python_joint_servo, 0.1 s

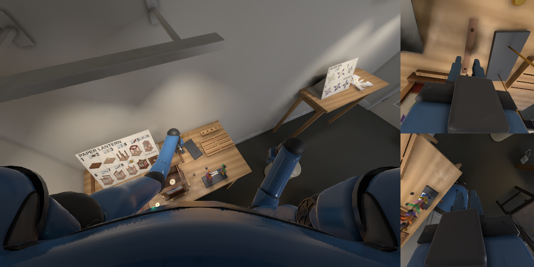R joints 31 -3 122 0 -114 -19, 369 -392 257, 9 -6 -99, -22 -98 4, 18. L joints -7 17 61 0 -79 31, 523 162 61, -1 1 -100, 41 -91 -1, 29. Torso joints 839. Base. Camera 100 0 965, 54 0 -84, 0 -100 0
right.servo_j([0.549, -0.045, 2.137, 0.001, -1.982, -0.332])
right.gripper.move(0.018)
left.servo_j([-0.122, 0.305, 1.071, -0.006, -1.384, 0.548])
left.gripper.move(0.029)
torso.move(0.839)
base.move(0.000, 0.000, 0.000)

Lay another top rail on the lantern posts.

right.servo_j([0.550, -0.046, 2.138, 0.001, -1.983, -0.332])
left.servo_j([-0.122, 0.331, 0.971, -0.007, -1.302, 0.574])
